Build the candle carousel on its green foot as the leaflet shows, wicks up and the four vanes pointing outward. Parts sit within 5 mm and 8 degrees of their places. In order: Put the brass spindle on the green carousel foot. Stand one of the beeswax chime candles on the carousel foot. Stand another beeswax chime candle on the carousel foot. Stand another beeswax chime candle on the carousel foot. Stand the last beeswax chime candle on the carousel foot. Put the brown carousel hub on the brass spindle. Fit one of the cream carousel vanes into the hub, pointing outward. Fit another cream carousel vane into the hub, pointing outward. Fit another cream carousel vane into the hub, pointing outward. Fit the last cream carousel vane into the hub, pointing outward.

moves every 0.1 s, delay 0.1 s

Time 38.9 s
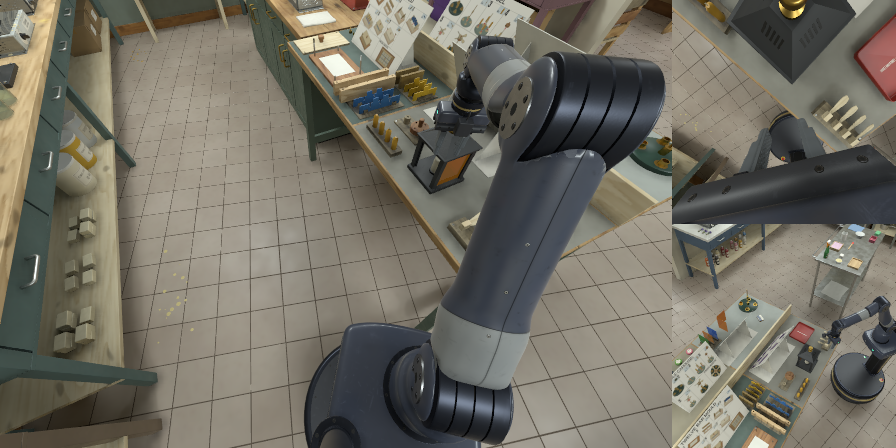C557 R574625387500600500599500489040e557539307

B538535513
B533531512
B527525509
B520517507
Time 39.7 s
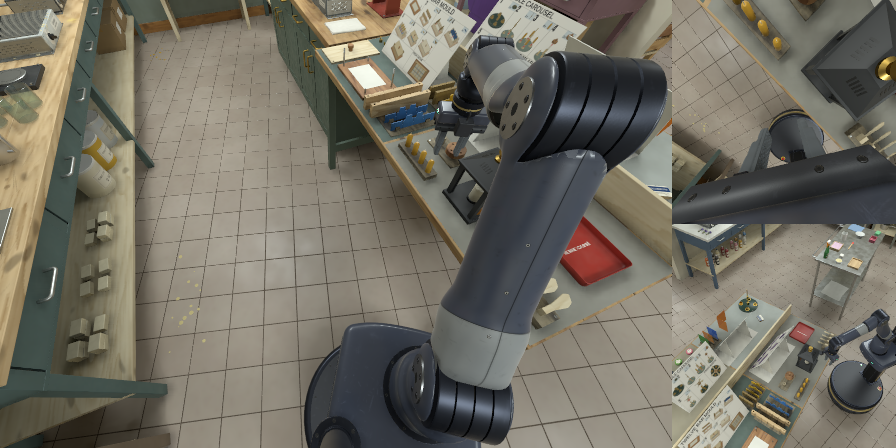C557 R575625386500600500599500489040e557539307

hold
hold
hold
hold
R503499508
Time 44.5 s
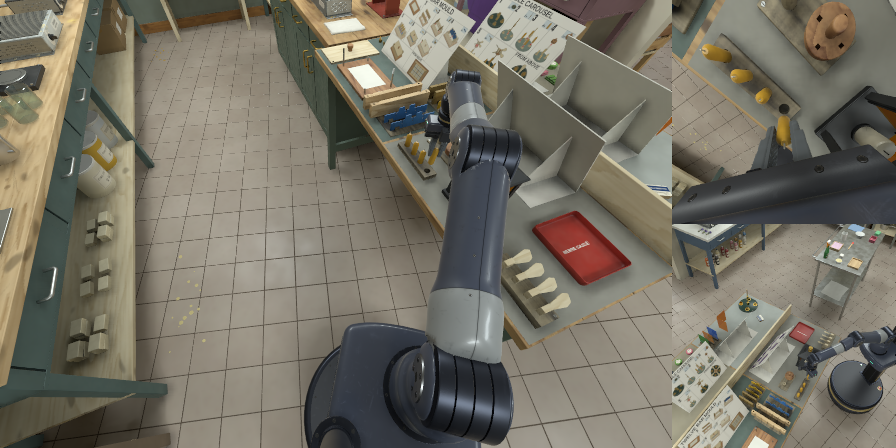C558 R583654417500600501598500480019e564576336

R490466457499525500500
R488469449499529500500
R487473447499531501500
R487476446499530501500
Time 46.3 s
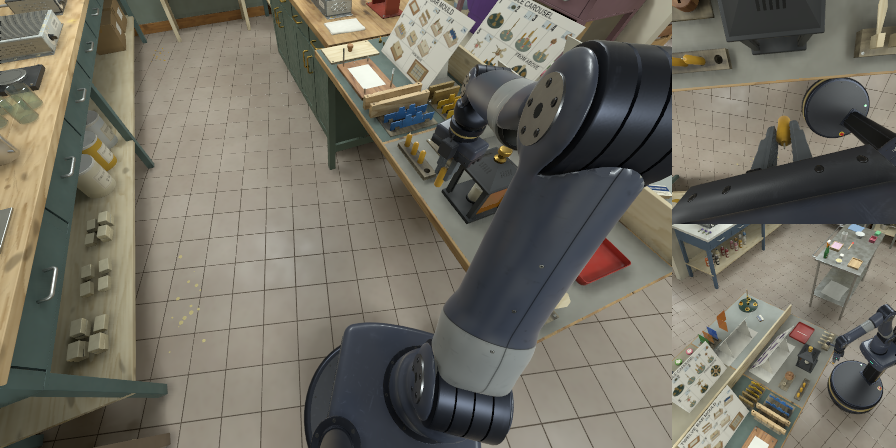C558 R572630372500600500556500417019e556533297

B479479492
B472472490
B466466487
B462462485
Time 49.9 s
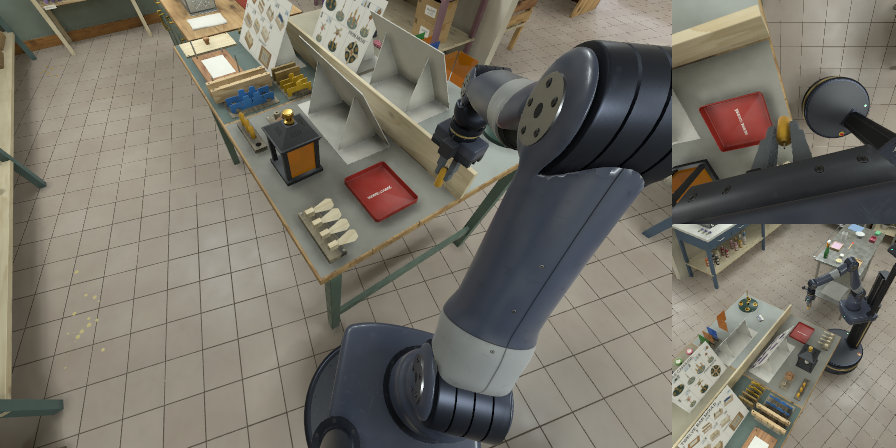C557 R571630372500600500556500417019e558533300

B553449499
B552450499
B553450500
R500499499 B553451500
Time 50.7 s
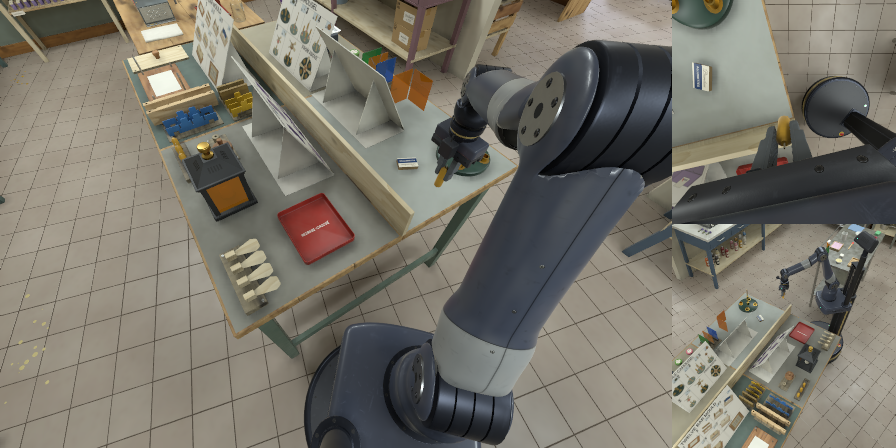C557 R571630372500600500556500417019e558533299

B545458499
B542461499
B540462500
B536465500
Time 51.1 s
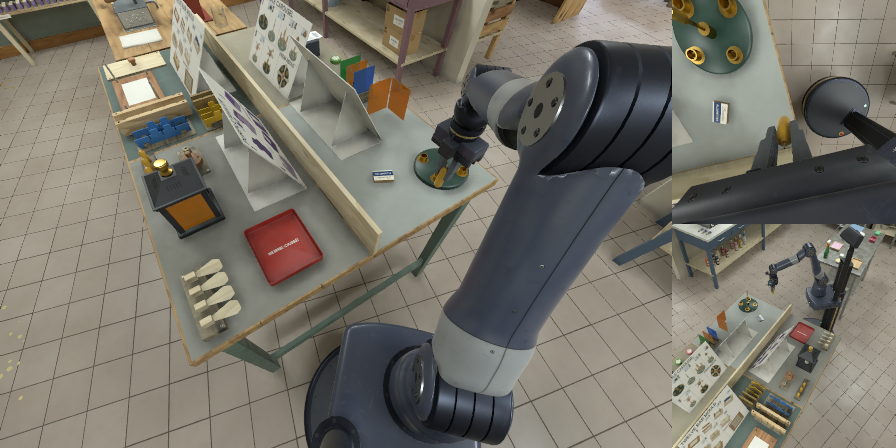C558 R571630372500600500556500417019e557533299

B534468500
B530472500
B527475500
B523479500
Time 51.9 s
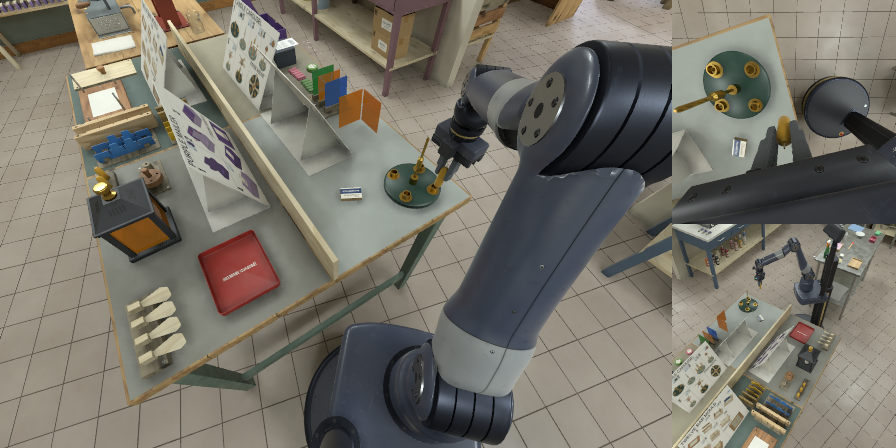C557 R571630372500600500556500417019e555533298

hold
hold
hold
hold
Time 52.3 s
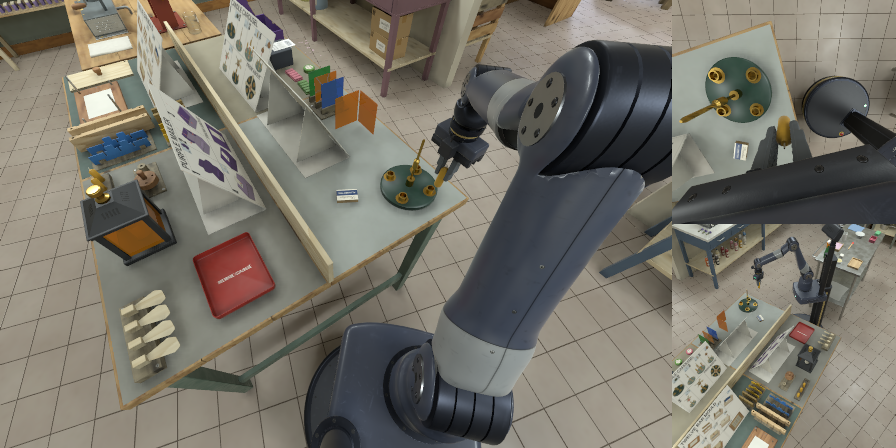C557 R571630372500600500556500417019e555533297

hold
hold
R500486502
R501473508
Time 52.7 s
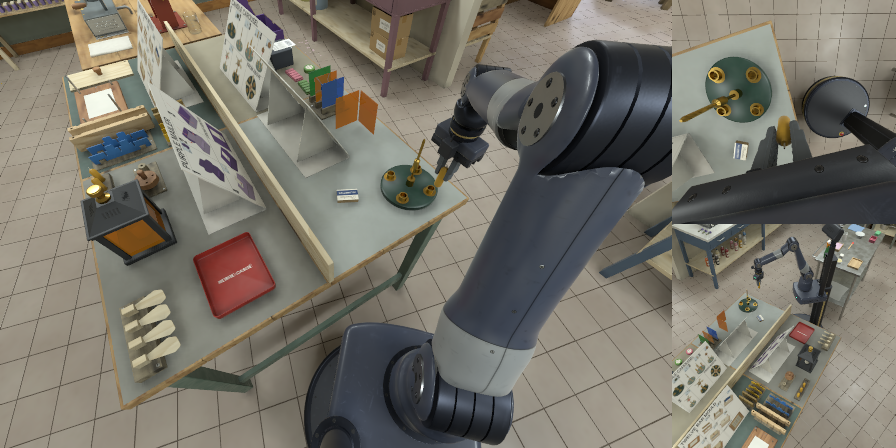C557 R571628372500600500556500417019e555532297

R502467525
R503467543
R503476555
R504489560500499500500
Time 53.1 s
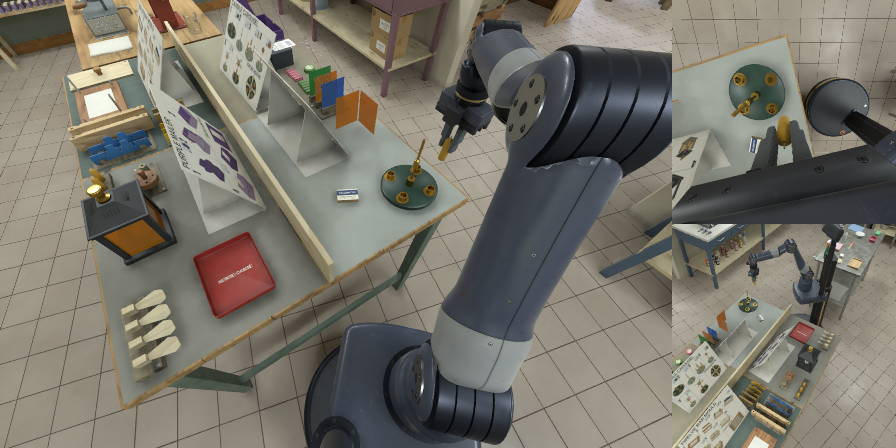C557 R573615390500600499555500417019e556539308

R503507559
R503523556
R503539544
R502552533
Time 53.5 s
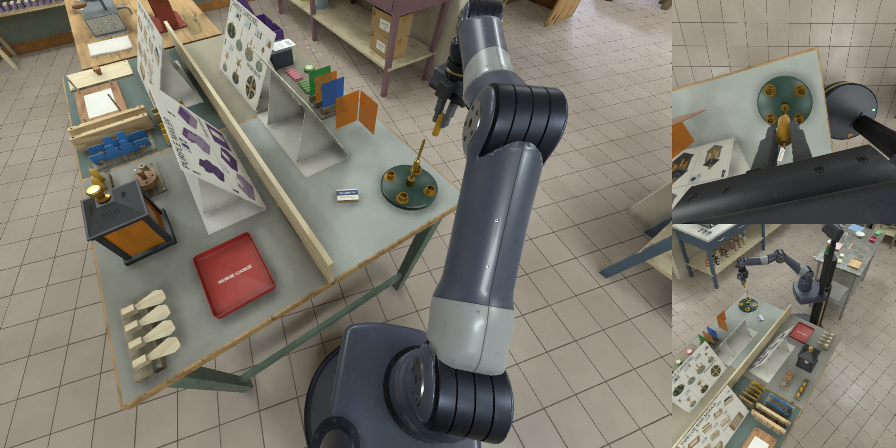C558 R574624412500600499556499417019e559562329

R501558521
R501561514
R501554507
R501547503501500500500
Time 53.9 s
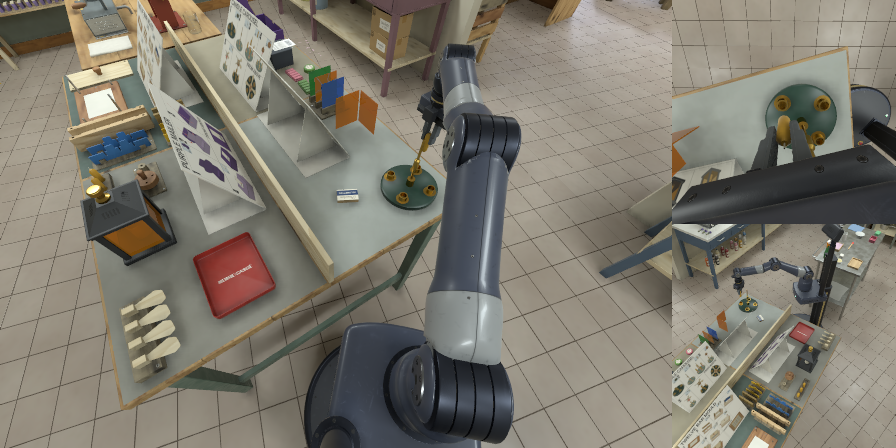C558 R574649419500600499556499417019e560577337

R501533501
R501522500
R500510499
hold
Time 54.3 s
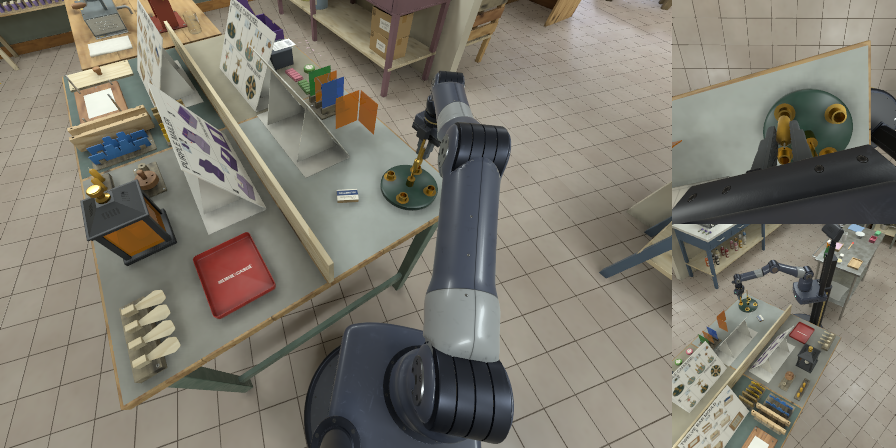C558 R574660420500600500556500417019e560581338

hold
hold
R501502499
R501504498
R501505498
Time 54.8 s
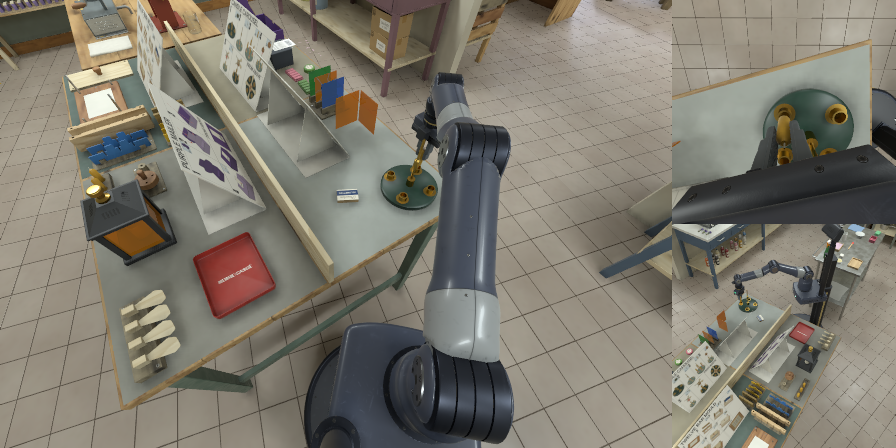C557 R574661420500600500556500417019e560581339

R500505499
R500506499
R500507499
hold
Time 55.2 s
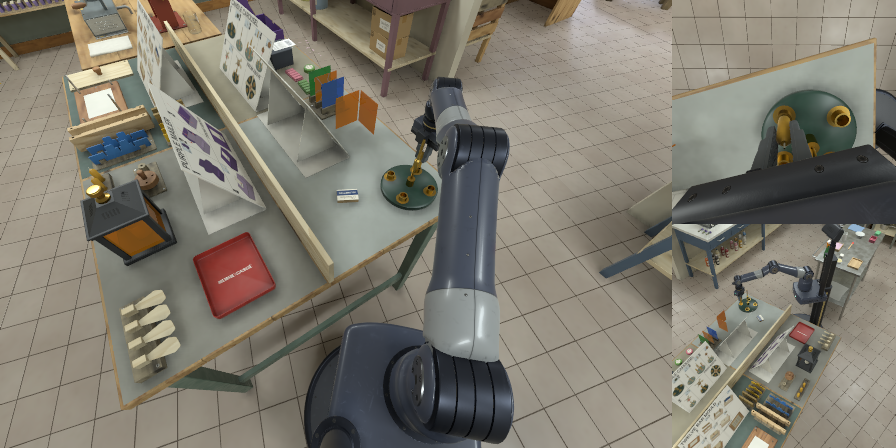C557 R574664420500600500556500417019e560582339

R500501499
hold
hold
R501502499
R501505499
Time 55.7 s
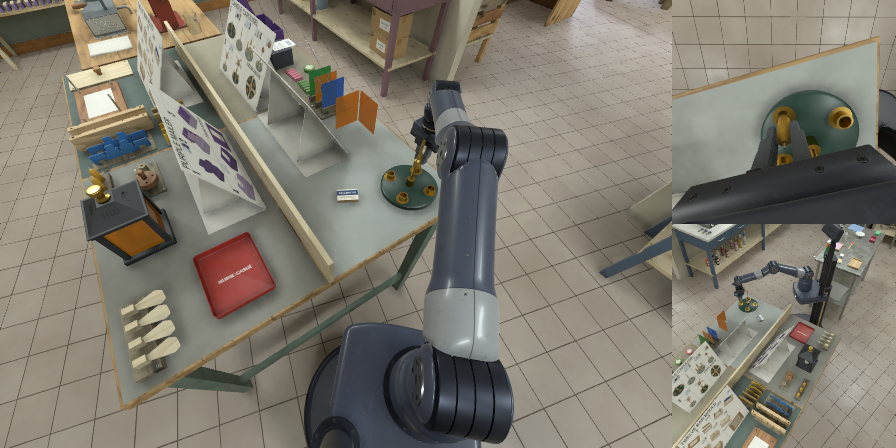C557 R574665420500600500556500417019e560583339

R501506499
R500505499
R500503499
hold
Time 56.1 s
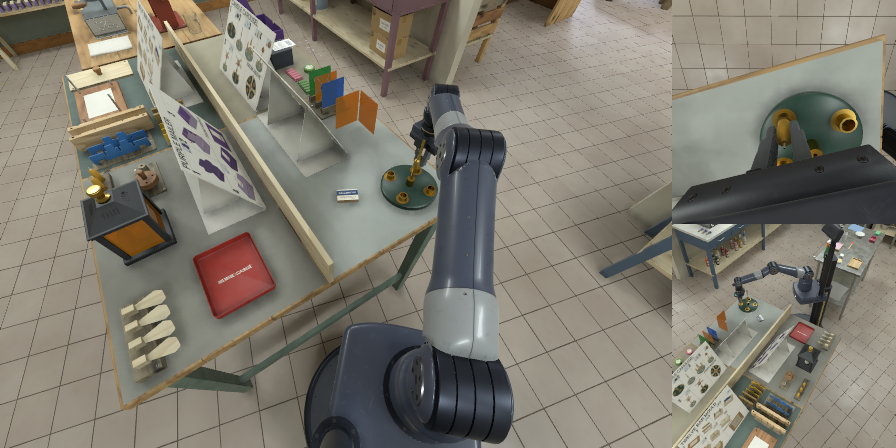C557 R574668420500600500556500417019e560584340

hold
R500500499500500499521
hold
hold
hold
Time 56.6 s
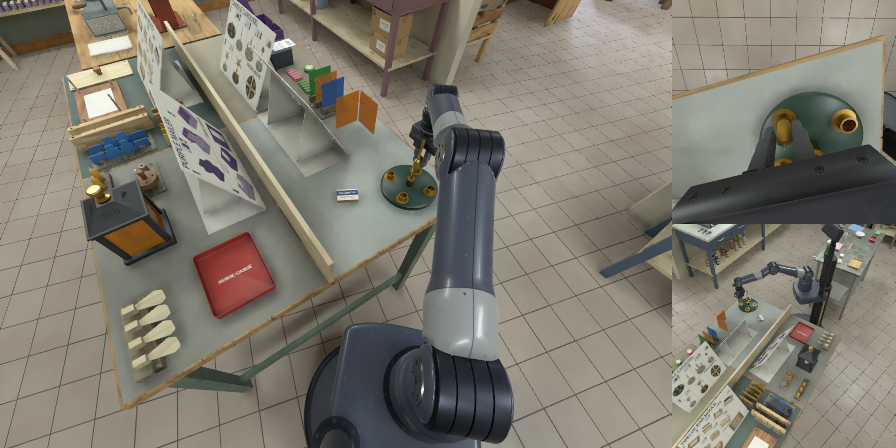C557 R574668420501600500556499417034e560584340

hold
hold
R501493499
R501481498
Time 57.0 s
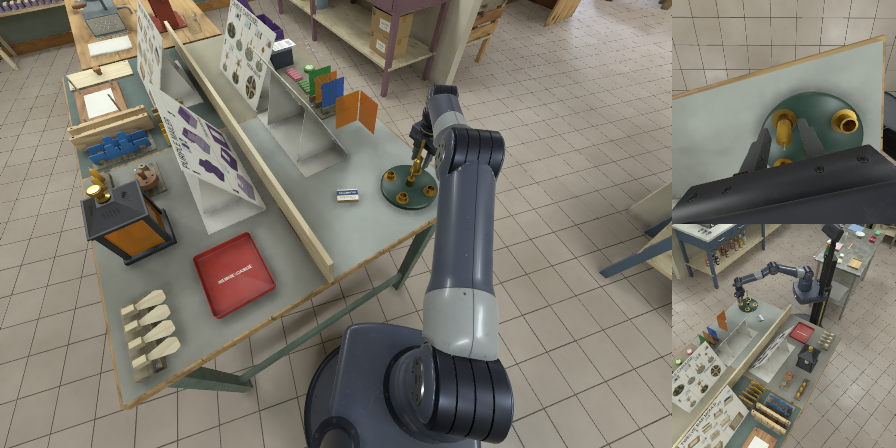C558 R574667420501600500556499417040e560583339

R500470498
R500463499
R500460498500497501500
R500460496500493501500
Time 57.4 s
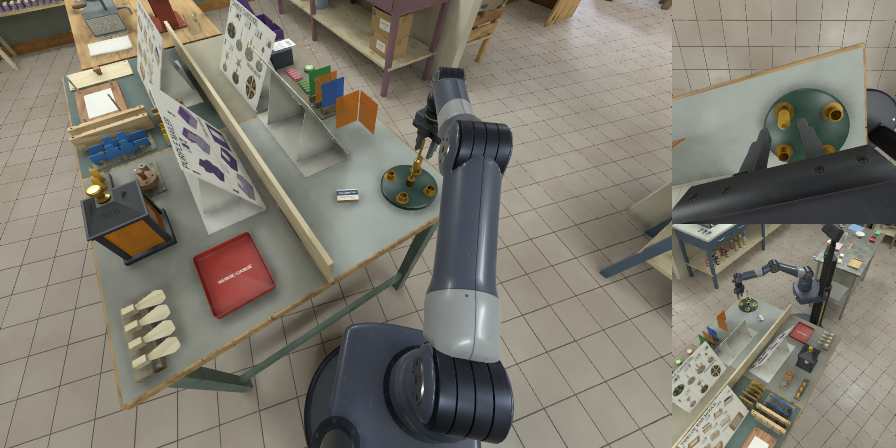C557 R574652420500600500558500418040e560577337

R500458492500487500500
R500452485500480499500
R500451476500476500500
R501457466500474500500
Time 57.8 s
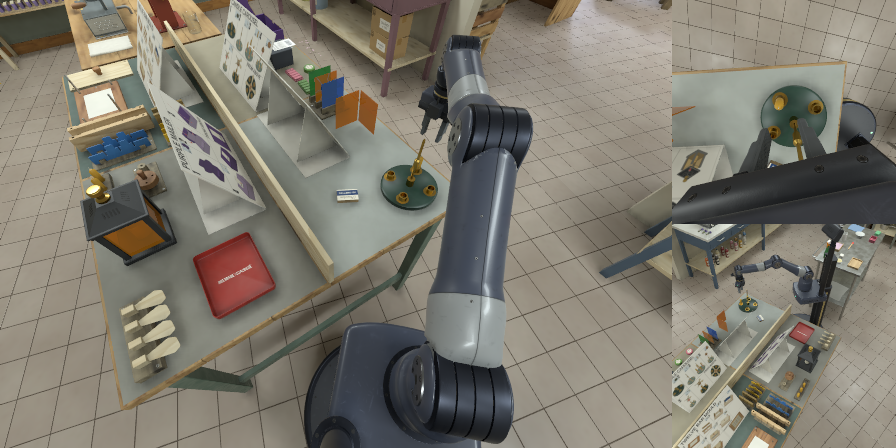C557 R574632414500600500578500437040e559564330

R501465458500474500500
R501473452500475500500
R501484452499478500500
R500497458499484500500
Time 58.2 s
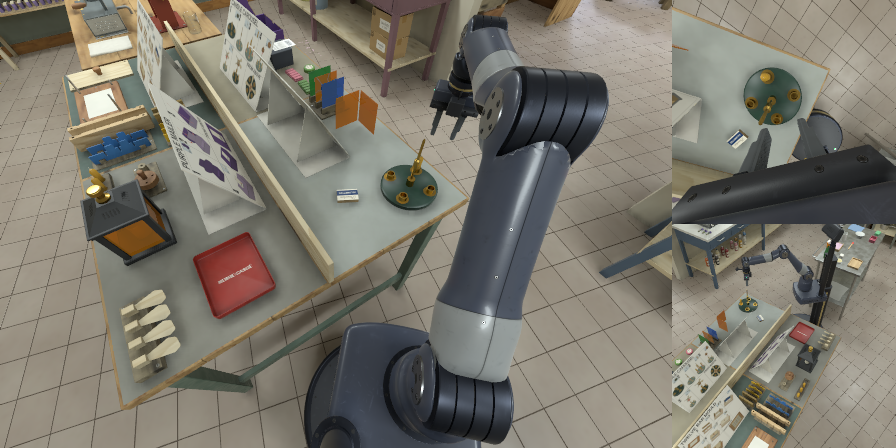C557 R574620395500600500596500471040e557543313

R500507471500490500500
R501512484500496500500
R501512493
hold
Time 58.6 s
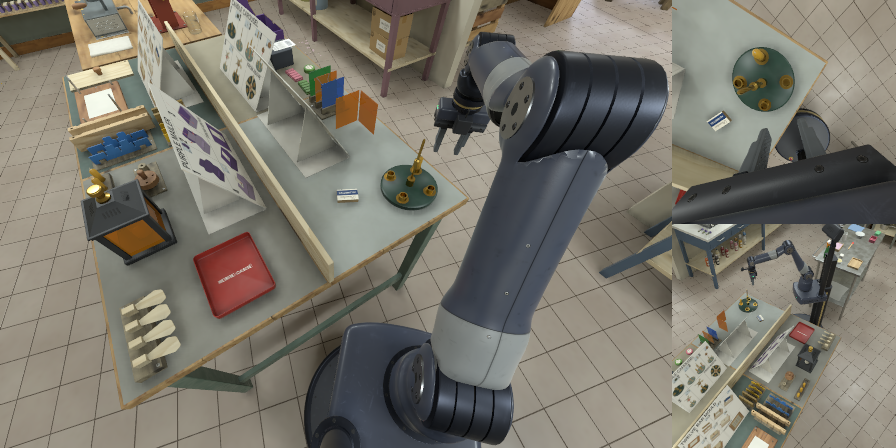C557 R574625387500600500598500480040e557539307

hold
hold
B499501500
B497503500
B493507500
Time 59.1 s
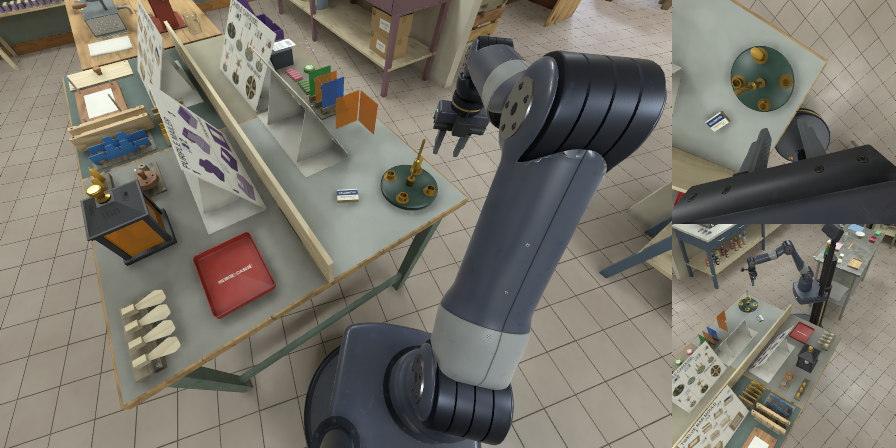C557 R574625386500600500598500479040e556539307

B489511500
B485516500
B482519501
B479522501
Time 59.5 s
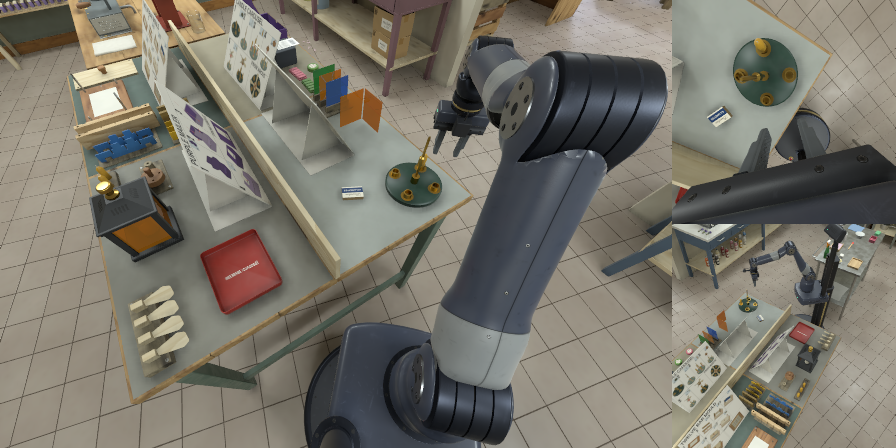C557 R574625386500600500598500479040e555539306

B475526501
B472529500
B469532501
B466536501
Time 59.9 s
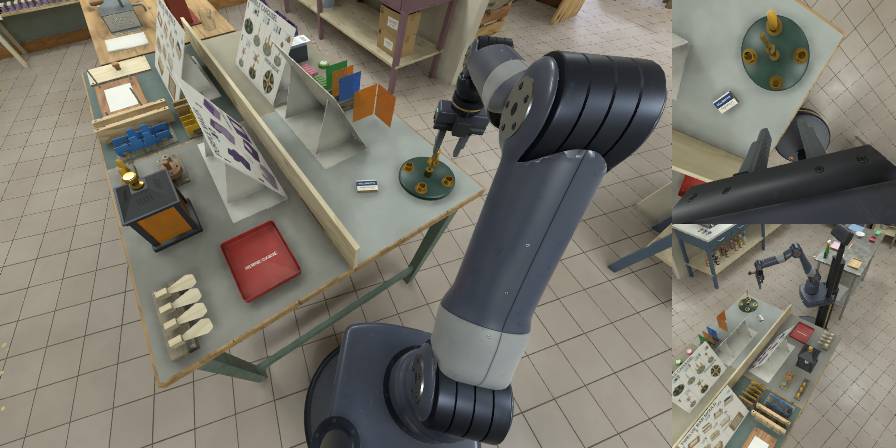C557 R574625386500600500598500479040e554539305

B463539501
B460541501
B458543501
B457545501
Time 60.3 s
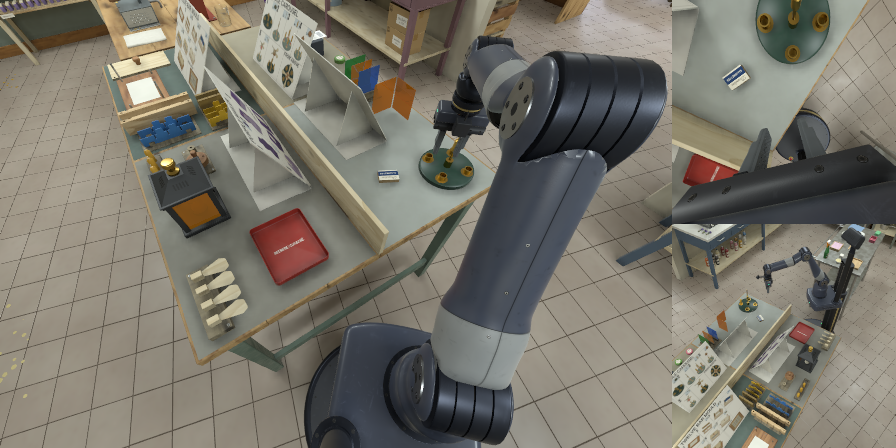C557 R574625386500600500598500479040e554539305

B455548501
B453549501
B452549501
B451551501
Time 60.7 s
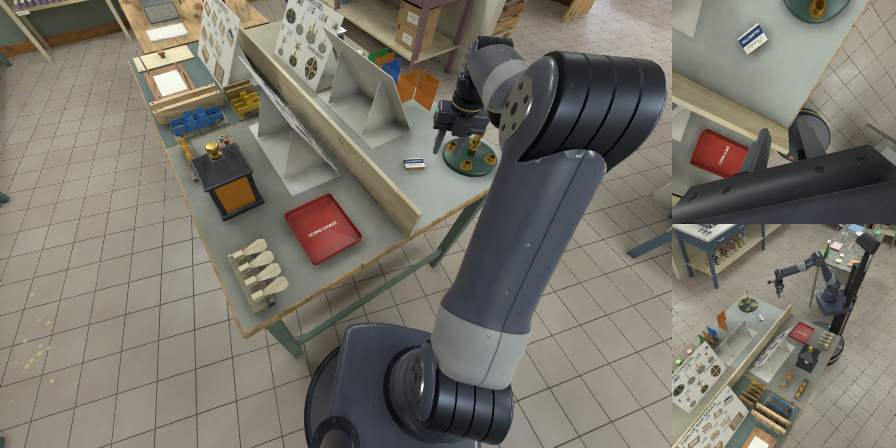C557 R574625386500600500598500479040e553539305

R500499499500499500500 B451551501
B449553501
B449552502
B449553501
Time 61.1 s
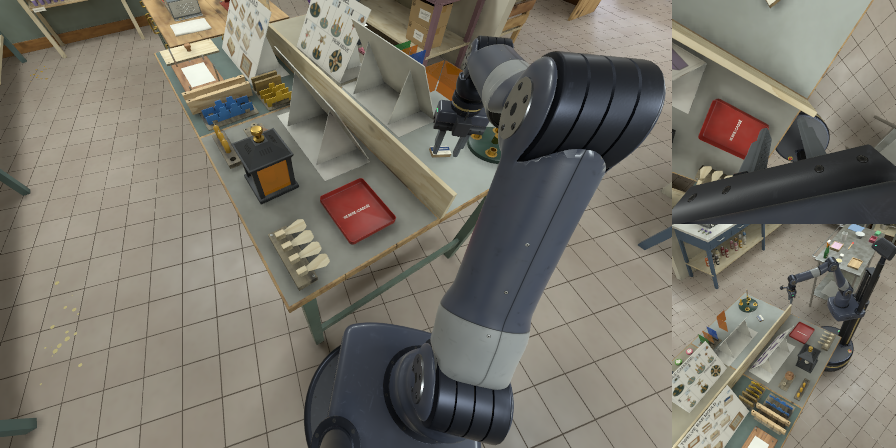C557 R574625387500600500598500480040e553539305

B450552501
B450552501
B450552501
B452550501
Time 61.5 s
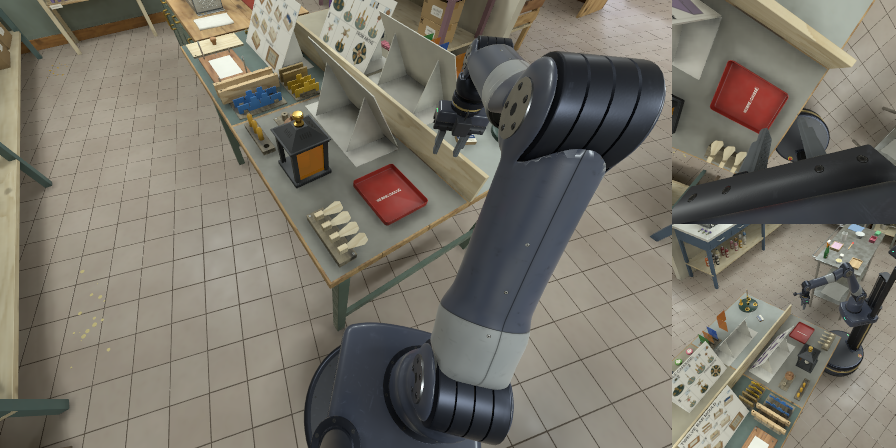C557 R574625387500600500598500480040e554539305

B453549501
B456546502
B458544501
B459543501
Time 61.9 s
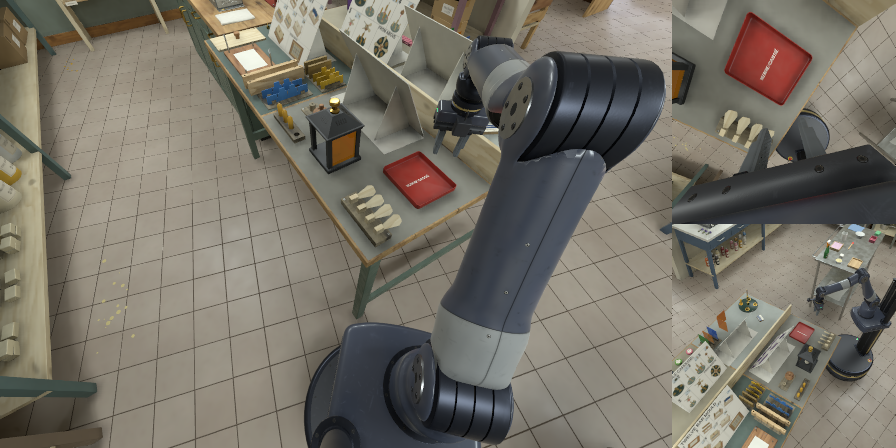C557 R574625387500600500598500480040e554539306

B461541501
B463538501
B467534501
B469531501
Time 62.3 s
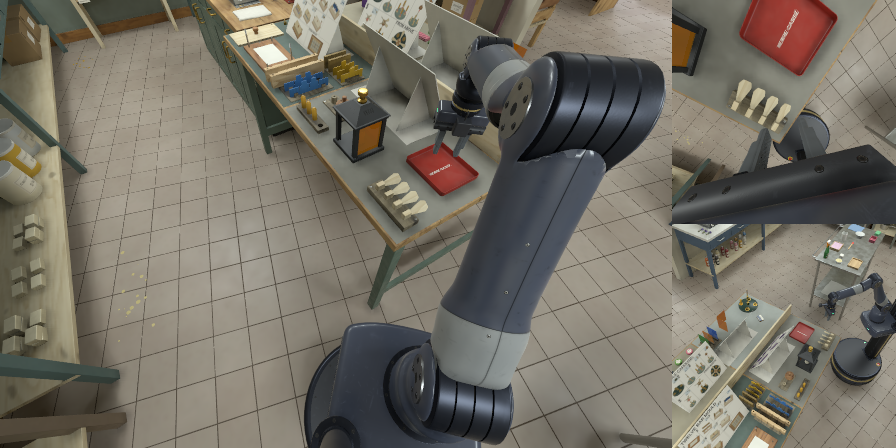C557 R574625387500600500598500480040e555539306

B473528501
B476525500
B479522500
B482518500
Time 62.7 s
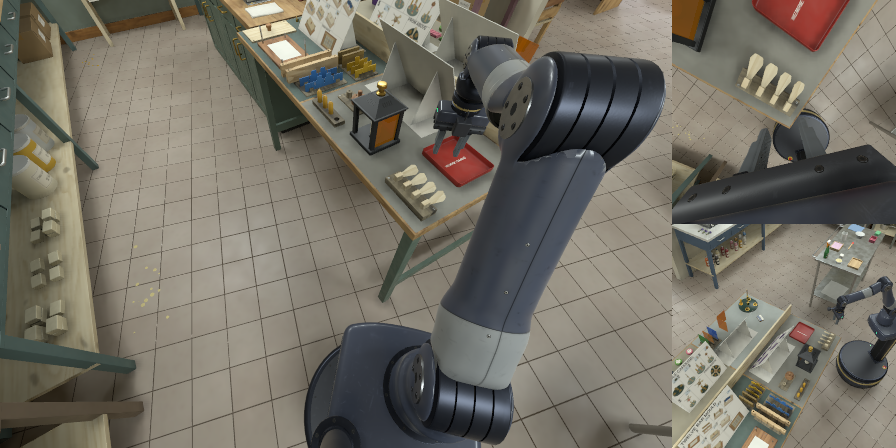C557 R574625387500600500598500480040e556539307

B486515501
B490511501
B493507500
hold
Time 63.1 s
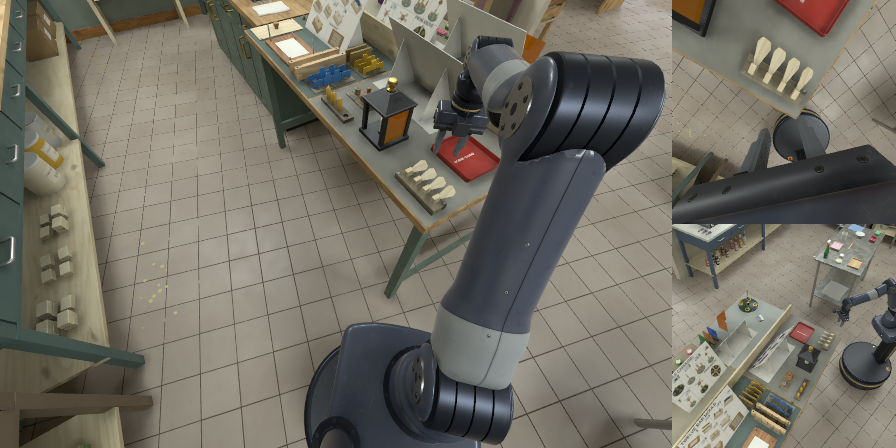C557 R574625387500600500598500480040e557539307

B503503501
B510507503
B518513505
B526519507
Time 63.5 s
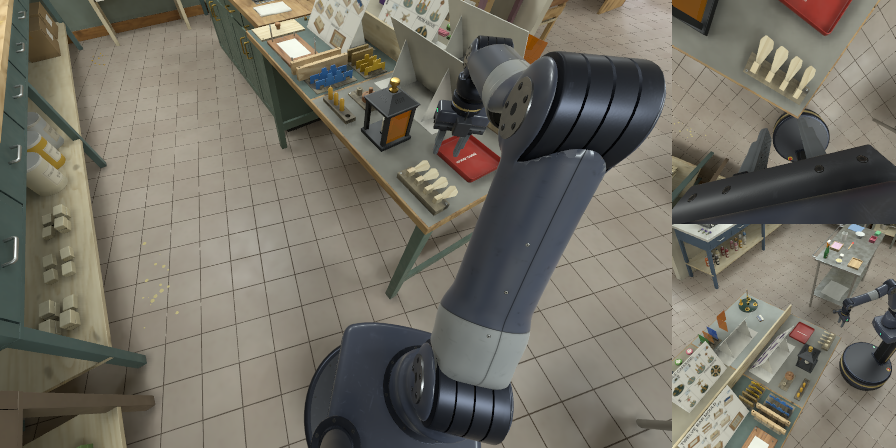C557 R574625387500600500598500480040e556539309

B532524508
B537529510
B543533512
B549537514
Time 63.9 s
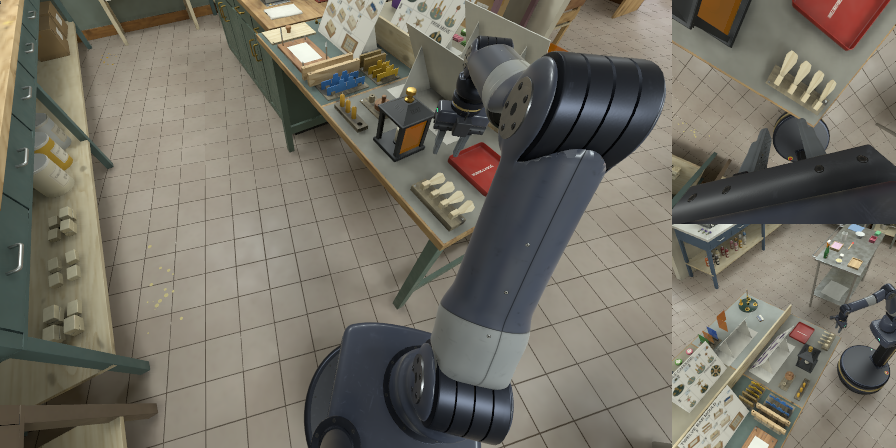C557 R574625387500600500598500480040e555539311

B552539515
B553541515
B552540514
B553540515
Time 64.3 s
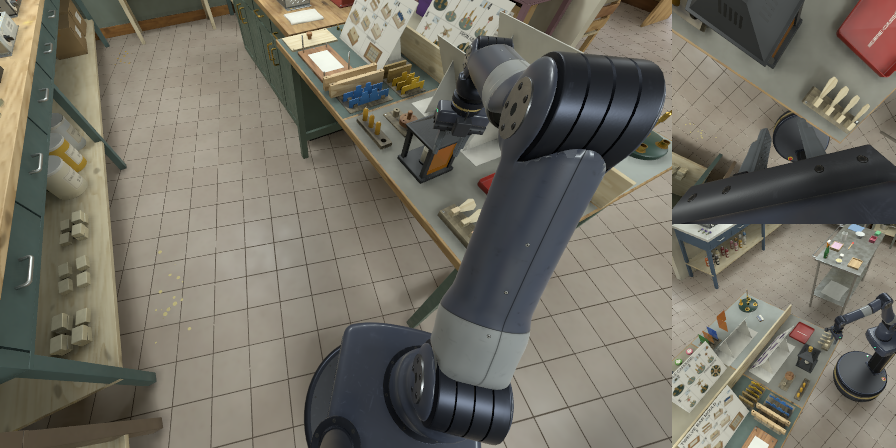C557 R574625387500600500598500480040e555539311

B552539515
B549537513
B545534512
B539530511
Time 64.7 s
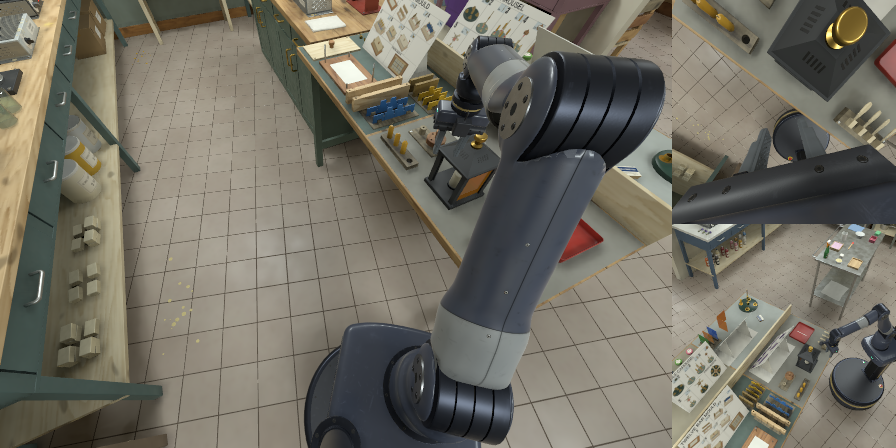C558 R574625386500600500598500480040e556539309

B533526510
B526520508
B519514505
B511508503
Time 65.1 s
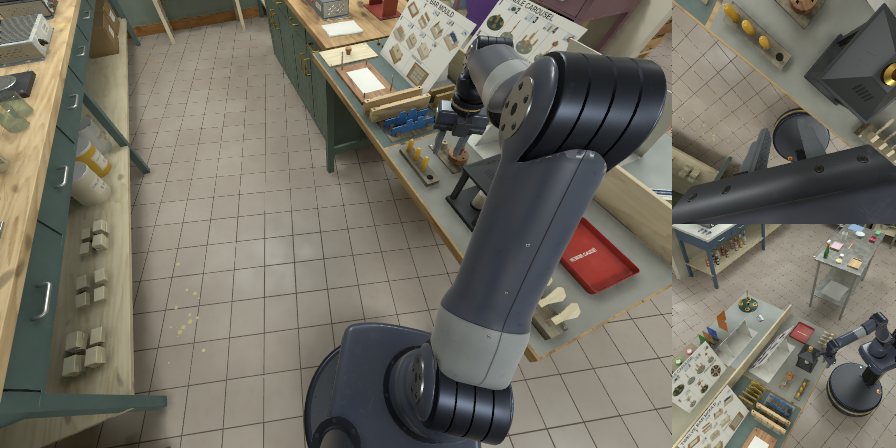C558 R574625386500600500598500480040e557539307

hold
hold
hold
hold
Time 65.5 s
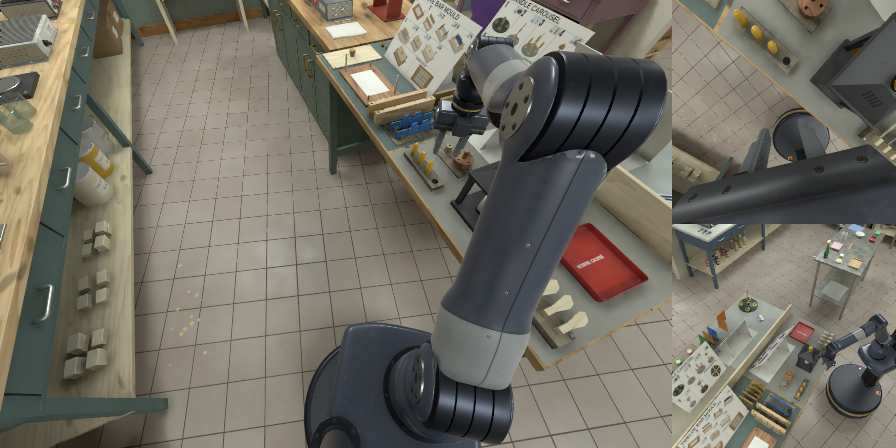C557 R574625386500600500598500480040e557539307

hold
hold
R503500507
R506503517
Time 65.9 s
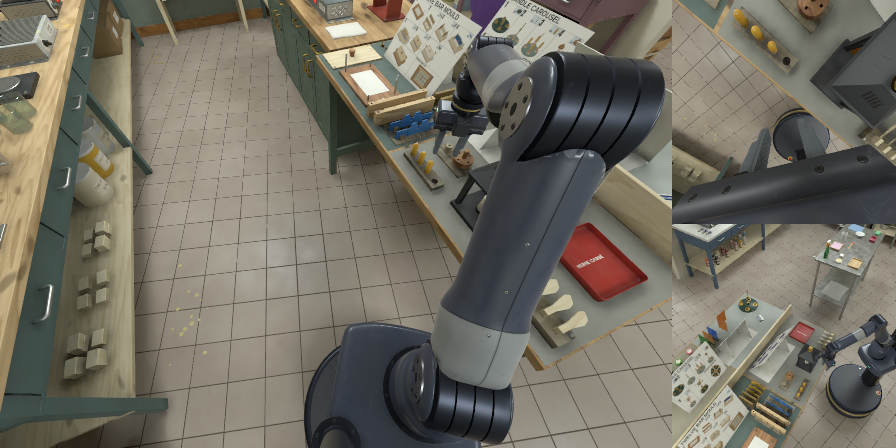C557 R574625387500600500598500480040e557540309

R508514527
R510525533
R511533535
R511535535
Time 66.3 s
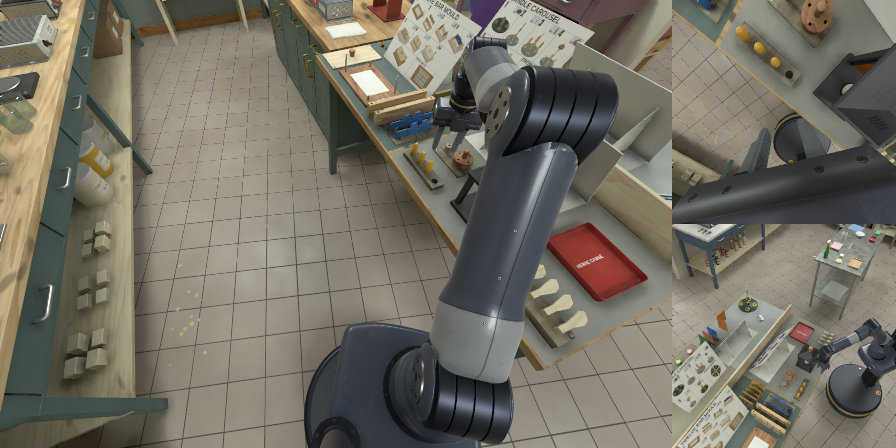C557 R578633400500600499598500480040e561553322

R509535532
R509536530501501500500
R508533525
R506530518
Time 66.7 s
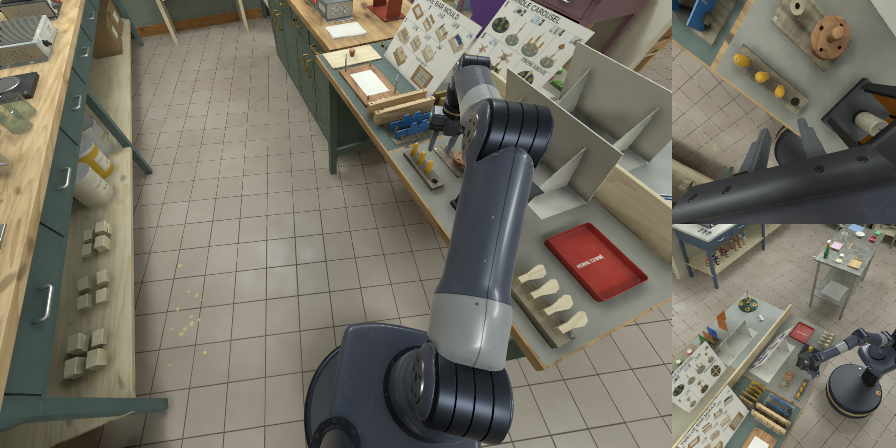C557 R582649413500600499598500479040e564572334

R503523510
R501515504
R500507501
hold
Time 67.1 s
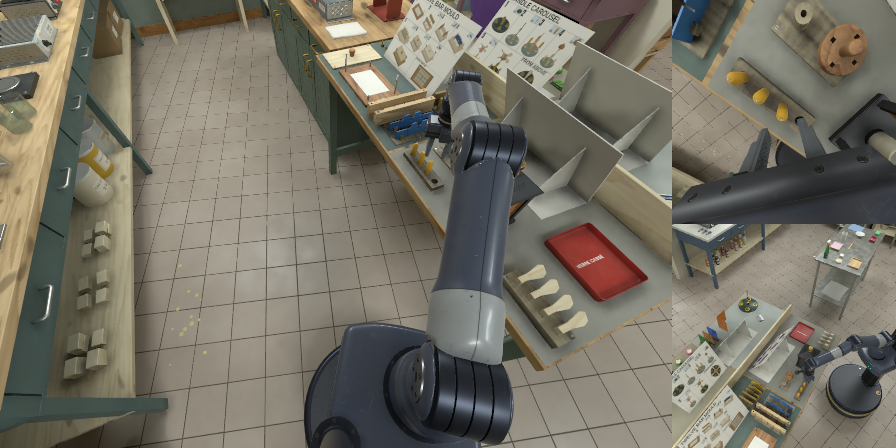C557 R584659418500600500598500479040e565579337

hold
hold
R501502502
R501505504
R500511503
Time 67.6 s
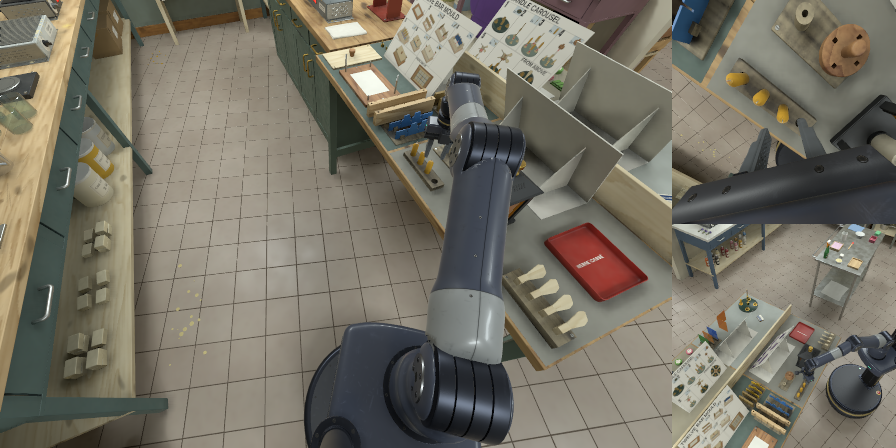C557 R584660419500600500598500479040e565582338

R500516500
R500520499
R501522499
R500519499
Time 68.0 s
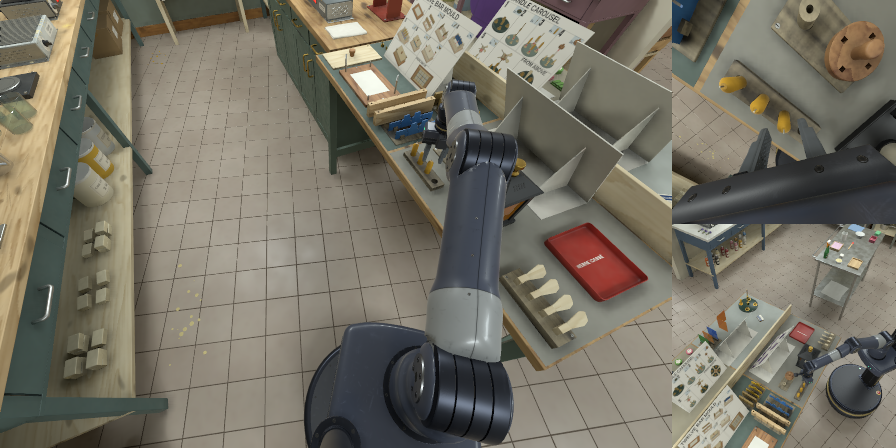C557 R584668419500600500598500479040e565586339

R500512499
R500506498
hold
hold
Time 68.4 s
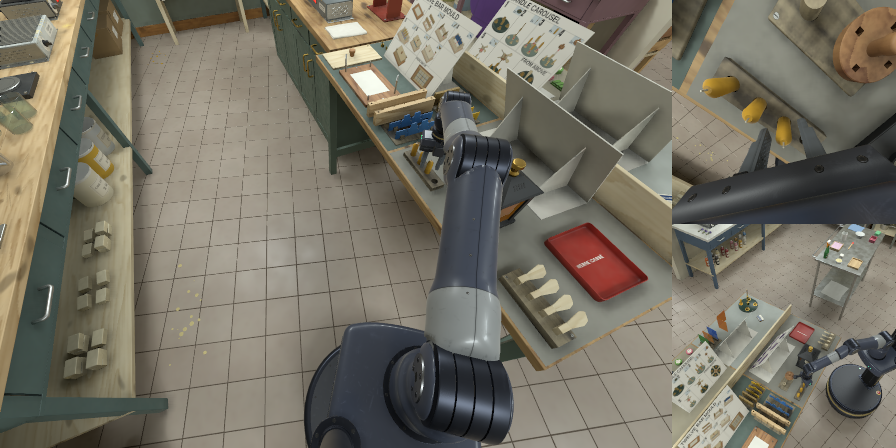C557 R584673419500600500598500479040e565588340

R500499500500500500475
hold
hold
hold
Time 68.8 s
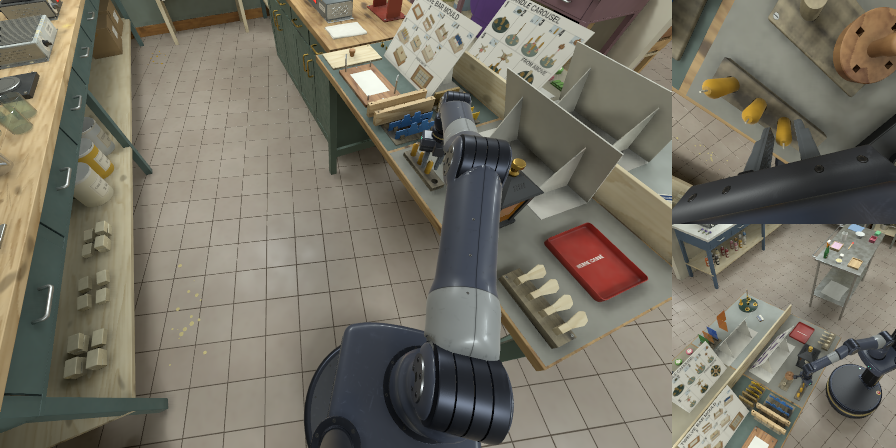C557 R584673419500600500598500479023e565588340

hold
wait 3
R500495499
R500490499
R501485498
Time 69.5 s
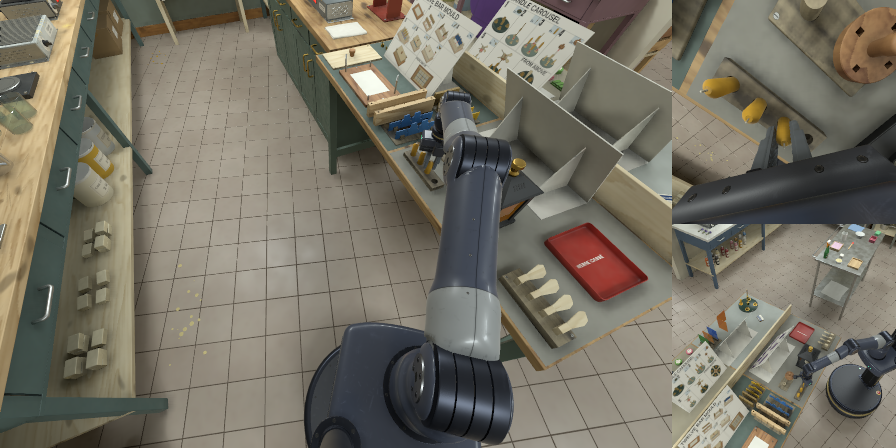C557 R584671419500600500598500479019e565587340

R501483498
R500479499
R499475497500501500500
R497471487500506500500
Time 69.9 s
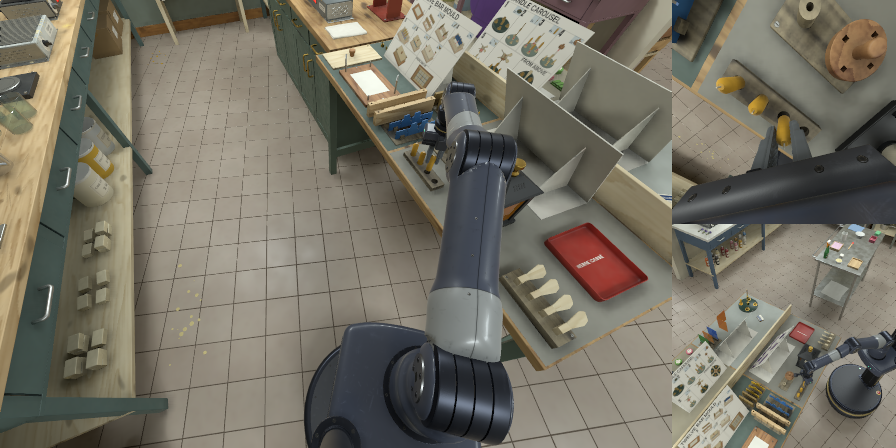C558 R584663419500600500598500479019e565582338

R494467476500512500500
R491463463500520501500
R488463452499527501500
R488464447499530500500
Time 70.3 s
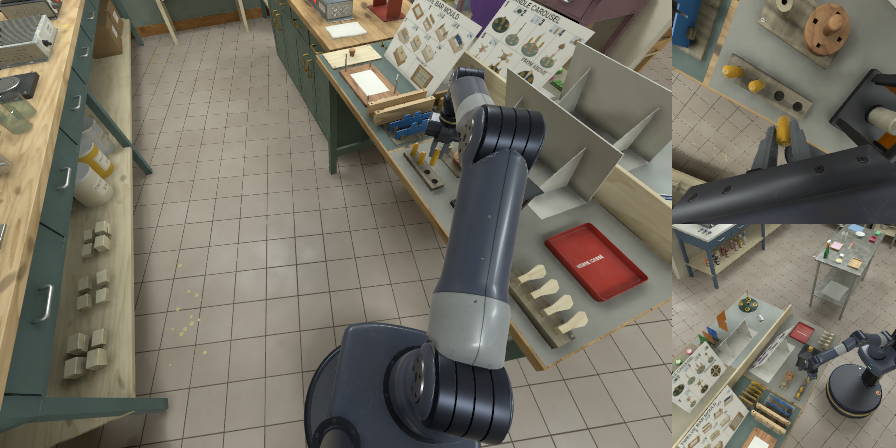C557 R580649407500600501590501457019e562558326

R487465446499530500500
R488471453499524501500
R490476461499517501500
R493482471499510500500
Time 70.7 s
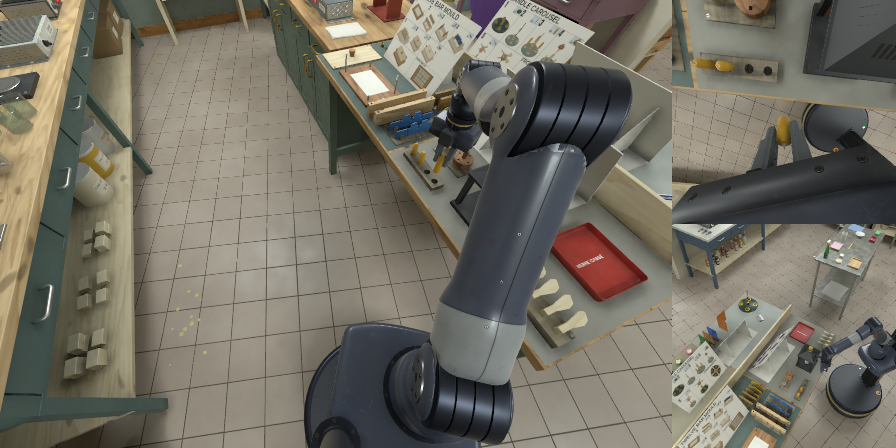C557 R575635386500600501566501425019e558540308

R496487480
R498494490
hold
hold
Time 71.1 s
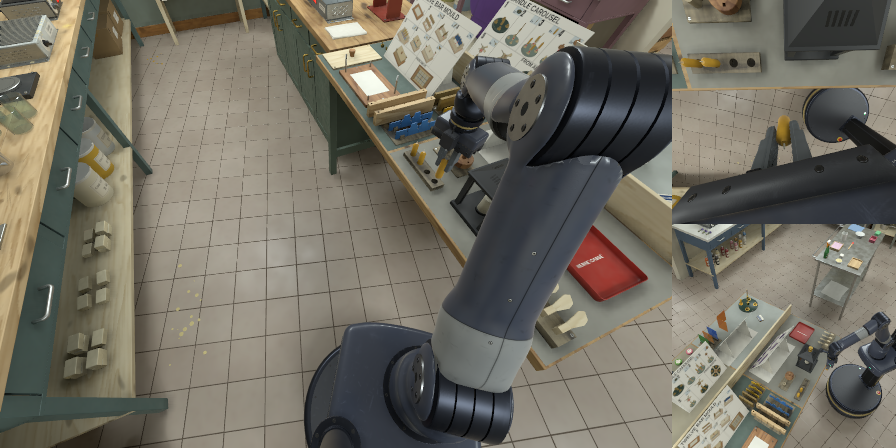C557 R573630379500600500561500421019e556536303

hold
hold
B495495499
B485487498
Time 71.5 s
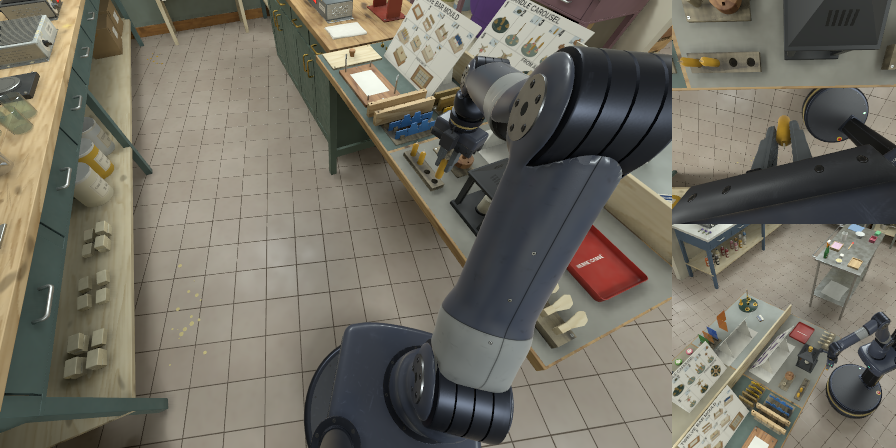C557 R573630379500600500562500421019e557536302

R502498497 B475479498
B466472497
B459466496
B455462495
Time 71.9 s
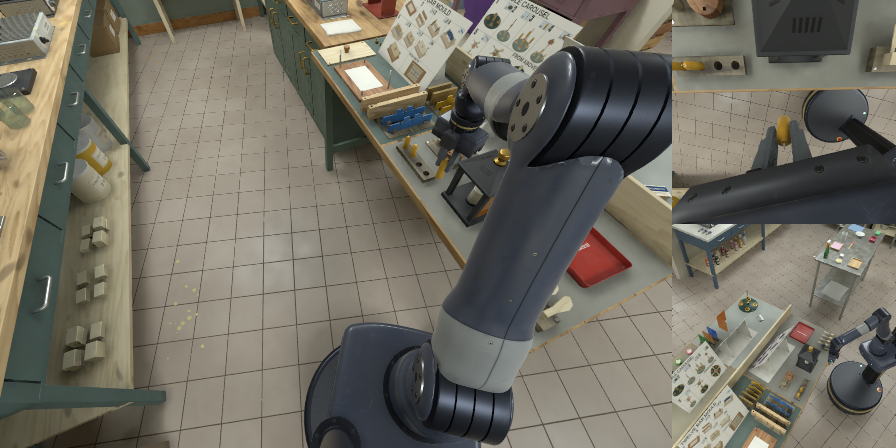C558 R573630379500600500562500421019e558536299

B454461495
B455462495
B458465495
B464470496
